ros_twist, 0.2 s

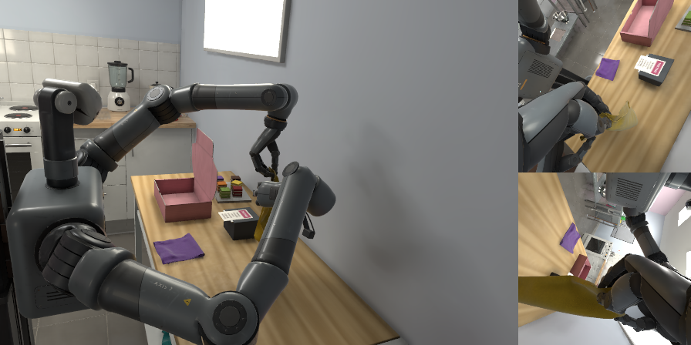R 562 -12 1081, 45 81 -39, -87 49 0, 4, tips 17 38 122, 24 57 123, 6 61 124, -13 55 121. L 595 65 1137, 41 -20 -89, 81 -38 45, 0, tips 16 -42 123, 24 -55 124, 6 -52 125, -13 -48 121. Base. Camera 122 -859 1478, 40 86 -32, 91 -39 9

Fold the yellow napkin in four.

right_twist: {linear: {x: 0.000, y: 0.000, z: 0.000}, angular: {x: 0.00, y: 0.00, z: 0.00}}
right_gripper: {position: 0.007}
right_thumb: {thumb_x: 0.000, thumb_y: 0.000, thumb_z: 0.000}
right_index: {index_x: 0.000, index_y: 0.005, index_z: 0.003}
right_middle: {middle_x: 0.000, middle_y: 0.000, middle_z: 0.000}
right_ring: {ring_x: 0.000, ring_y: 0.000, ring_z: 0.000}
left_twist: {linear: {x: 0.000, y: 0.000, z: 0.000}, angular: {x: 0.00, y: 0.00, z: 0.00}}
left_gripper: {position: 0.000}
left_thumb: {thumb_x: 0.000, thumb_y: 0.000, thumb_z: 0.000}
left_index: {index_x: 0.000, index_y: 0.000, index_z: 0.000}
left_middle: {middle_x: 0.000, middle_y: 0.000, middle_z: 0.000}
left_ring: {ring_x: 0.000, ring_y: 0.000, ring_z: 0.000}
cmd_vel: {linear: {x: 0.000, y: 0.000}, angular: {z: 0.00}}
